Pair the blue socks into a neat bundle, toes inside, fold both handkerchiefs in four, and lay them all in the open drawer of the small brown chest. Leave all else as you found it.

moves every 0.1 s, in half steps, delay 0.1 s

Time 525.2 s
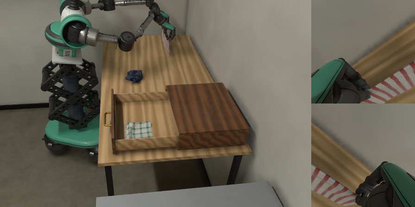C537 R530708725506600500599494514000t514536625i521549625m504551626r488547622l472549609e460685650 L522709777505600500401505486000t514461626i519448626m505451626r487453622l472451609e416675800

R499492394501504481500 L503490399504502481500
R481512409502504477500 L485512414503502475500
R464534426502502472500 L465532431504502471500
R445552454502500472500 L447552460504500471500
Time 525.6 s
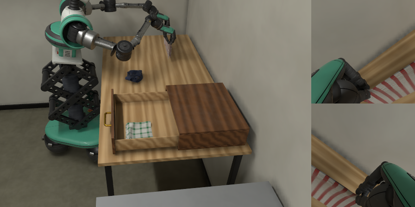C537 R529707704520598502597480511000t514536625i521549625m504551626r488547622l472549609e457690629 L523707757519598502403520489000t514461626i519448626m505451626r487453622l472451609e417677798

R436562477501500474500 L437560482502500472500e452542544
R431564490502500477500 L431564493502500477500e447540544
R430562492501500481500 L429562496502500480500
R430556492502500484500e465520463 L430556495502500484500
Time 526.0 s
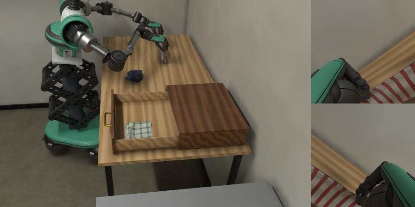C537 R518719698538592504592461510000t514536625i521549625m504551626r488547622l472549609e448699614 L512719751538592504408538489000t514461626i519448626m505451626r487453622l472451609e409686806

R431554490502500487500 L430554495502500487500
R433548492502500490500 L433546494501500488500
R433546492500500493500 L433546494500500493500
R437538492 L436538494
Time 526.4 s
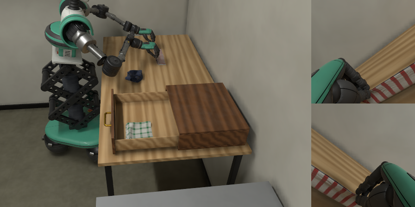C537 R504729696548588505587452510000t514536625i521549625m504551626r488547622l472549609e441703608 L498729749548588505413548490000t514461626i519448626m505451626r487453622l472451609e399693811

R441532493t503525490r500501500 L439532496t503473489e470510515
R446524494t503517494i499492497m500498498r499505500l499505501 L443524497t503481492i501509496m500503497r500496501l499496500
R450518494t502504498i500506500m500507499r499515502l499510501e490504490 L451518497t501497497i502494500m499491499r500489501l499490501
R469510495t501494500i500515501m500513500r500516500l500516500 L470510498t501509499i501493499m499486500r500485501l500484500
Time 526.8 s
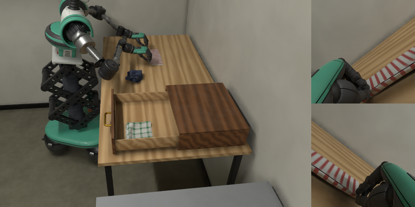C537 R492736695550587505586450510000t514536625i521549625m504552626r488548622l472550609e436707605 L486736748549587505414549490000t514461625i519448626m505451626r487452622l472450609e392696814

Rt501491500i500516500m500513500r501510499 Lt500512499i501486499m500486499r501489499
Ri500513499r501507499l501507499 Lt500513501m500490500r500492499l501494499
Ri500505499m500503500r500504500l501505499 Lt500505500i500493500m500496500r500495499l501495500
Li500499500
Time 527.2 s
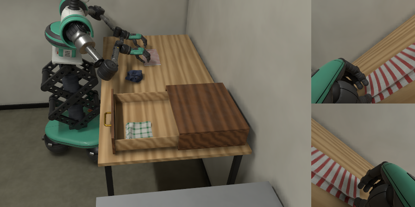C537 R488737694549587505586450510020t515529624i521565625m504565625r488563621l472565609e436707604 L482737748549587505413549490020t515471624i521435625m504436625r488438622l472435609e390697814

Ri500499501 Ll500497500
R493500500499500509500i500500501r500501500 L493500500500500507500t500501500r500499500l500498500
R481502499498500523500l500501500 L480502498498500523500
R470502498497500535500t500498500i500501500m500502500r500502500l500502500 L470502498496500534500t500502500i500498500m500498500r500498500l500498500
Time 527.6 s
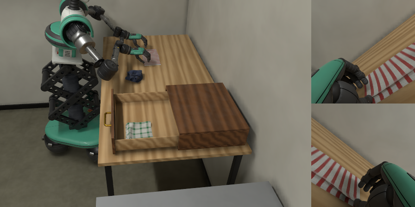C537 R488738694547588504587452510023t515528624i521566626m504566625r488566622l473568609e436707604 L482738748547588505413547490022t515472624i521434625m504434625r487434621l473432609e390697814

R462502495497500539500 L463502496495500538500
R463494496495496538500t500496500i500503500m500504500r500504500l500504500 L463494496498504538500t500503500i500496500m500496500r500496500l500497500
R471482496495492535500 L469482495496510537500
R482464497495482528500t500496500i500505500m500504500r500504500l500504500 L482464497498518530500t500505500i500495500m500495500r500495500l500495500e508458510
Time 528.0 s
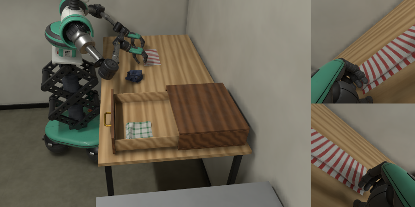C537 R480738693524597502596476512027t515526624i521567626m504568625r488568622l473570609e437705604 L474738747524597503403524489027t515474624i521432625m504432625r487432621l473430609e391693815

R494450501497472522500t500497500m500503500r500503500l500503500 L498450499500528524500
R504450505497466515500t500497500i500504500m500503500r500503500l500503500 L511450498500534517500t500504500r500497500
R509464509498464510500 L522464493499536512500
R509480511498462506500 L529482491500538507500l500499500
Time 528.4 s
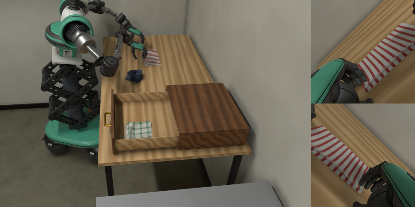C537 R477730694507600502595493529035t515522624i521572626m504572625r488573622l473575609e439699602 L472730746506600500400506507036t515479624i521427625m504427626r487427621l473425609e392685817

R511490515499462504500e501480488 L532492489500540503500
R511498515500462503500 L534498490500538500500
R511500515500462500500 L534500490500538500500
R510500514500462500500 L534500490499538502500
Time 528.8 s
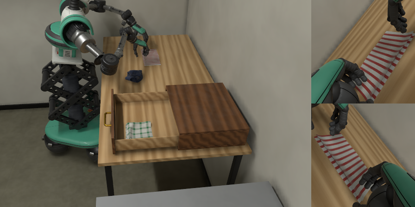C537 R479727697503600501584497554037t515521624i521574626m504573625r488574622l473575609e440695600 L478727744503600499406503534037t515480624i521427625m504427626r487426621l473424609e396683816

R510498517500462500500 L535500488500540500500
R510500517500462500500 L535500488500540500500
R510500517499462502500 L535500488500538500500
R508500516499462502500 L535498488500538500500
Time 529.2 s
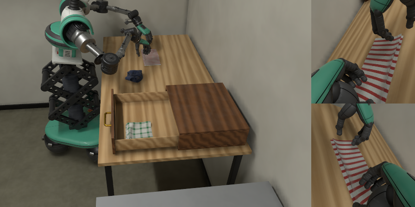C537 R481727700502600502566498575037t515521624i521574626m504573625r488574622l473575609e440695601 L485727742501600498419502559037t515480624i521427625m504427626r487426621l473424609e401683812

R510500517500462500500 L535500488502538501500
R510500517500462500500 L534500490502540501500
R510500517500462500500 L534500490502540501500e540498460
R508500516499462502500 L535500488501540498500
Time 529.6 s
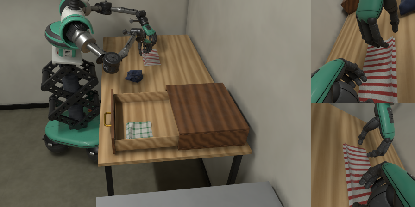C537 R483727703501600501543499590037t515521624i521574626m504573625r488574622l473575609e443695604 L493727739500600498438501578037t515480624i521427625m504427626r487426621l473424609e409685806

R510500517499462502500 L535500488501538498500
R509500519500460500500 L535502485500538500500
R509502521498460499500 L536504484502538501500
R508506527498462499500 L536506477503538500500
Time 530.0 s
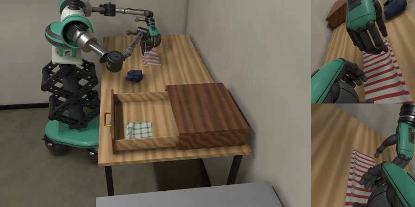C537 R485727707499600501517500599037t515521624i521574626m504573625r488574622l473575609e447696610 L500727737499600498462501592037t515480624i521427625m504427626r487426621l473424609e418684795

R506512536498464499500 L536512467503538500500
R503520548500470500500 L528520454501530498500
R498530562500484500500 L517530441500518500500
R495528553 L509528450
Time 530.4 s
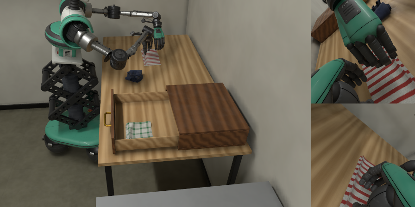C537 R487730714499600500491500600037t515521624i521574626m504573625r488574622l473575609e451698620 L507730730499600499487500599037t515480624i521427625m504427626r487426621l473424609e428683777

R495514528 L504514473
hold
hold
hold
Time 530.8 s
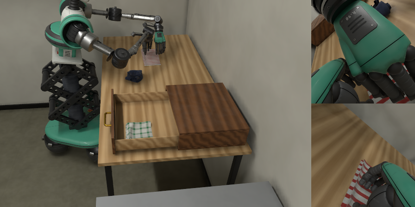C537 R486734721499600499489500599037t515521624i521574626m504573625r488574622l473575609e452699626 L508734723499600499490500599037t515480624i521427625m504427626r487426621l473424609e430684769

R500500500 L500500500
R499504502500498500500 L497504500
R492520501 L492520504500498500500
R486536502500496500500 L488538506500496500500
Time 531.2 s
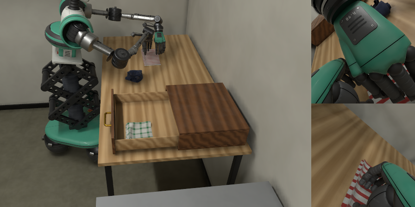C537 R486734721499600500489500599037t515521624i521574626m504573625r488574622l473575609e452700626 L508734723499600499490500599037t515480624i521427625m504427626r487426621l473424609e430684770

R489540502 L491542506
R496534499 L494534501
R498522499 L500522500
R498516499 L500516500
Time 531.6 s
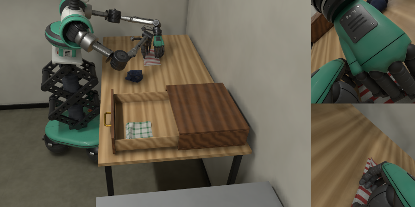C537 R484742722499600500487500599037t515521624i521574626m504573625r488574622l473575609e451703626 L507742724499600499488501599037t515480624i521427625m504428625r487426621l473424609e428688772

R500516500 L499516502m500498500
R501514498 Li500499501m500498501
Rt501499500 L502514501t500499501
Rt501503500i500496499m500498500r500497500l500497500 Lt501497501i500501501m500501501r500503500l500501500
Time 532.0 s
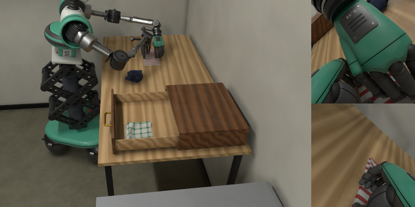C537 R484742722500600500487500599037t514521624i521573626m504573625r488574622l473575609e451703626 L506742724499600499488501599037t515480624i521428625m504428625r487426621l473424609e428688772

R501512498t501505500i500494499m500496500r500495500l500494500 L499512502t500495500i500505500m500504500r500505500l500504500
Rt501504501i500494500r500494500 Lt500494500m500504500
Rt501504500m500496500r500494500l500495500 L500512503t501494500i500506500m500505500r500505500l500504500
R500512500499500502500t500505500i500496500m500496500r500494500l500495500 Lt501494500i500505500m500504501r500505500l500504500
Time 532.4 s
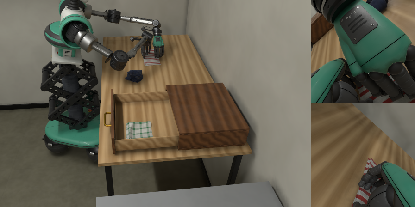C537 R484742721500600499487501599031t515522625i521568625m504569625r488568622l473570609e451703626 L506742724499600499488501599031t514477625i521431625m504431625r487431621l473428610e428689772

Rt500505500i500495500m500496500r500494500 Lt501494500i500505500m500504501r500505500l500505500
R502510501499500502500t501500500i500495500m500496500r500494500l500496500 Lt501494500i500506500m500505500r500505500l500505500
R501510498i500495500m500496500r500494500l500496500 Lt500494500i500506500m500505500r500505500l500506500
Ri500494500m500496501r500494500l500496500 Lt500494500i500506500m500505500r500505500l500506500
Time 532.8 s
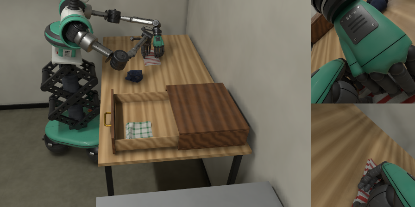C537 R484742722500600498487502599026t515522625i521563626m504564625r488561622l473565609e451703626 L506742724499600499488501599020t515472625i521437626m504437625r487437621l472433610e428689772

R501512498499500502500i500494500m500496501r500494500l500496500 Lt500493499i500507499m500505500r500505500l500506500
Ri500494500m500496500r500494500l500496500 Lt500493499i500507499m500505500r500505500l500506500
Rt500501500i500494500m500495500r500494500l500496500 Lt501494500i500506500m500505500r500505500l500506500
Ri500494500m500495500r500494500l500496500 Lt501495500i500505500m500504500r500505500l500506500
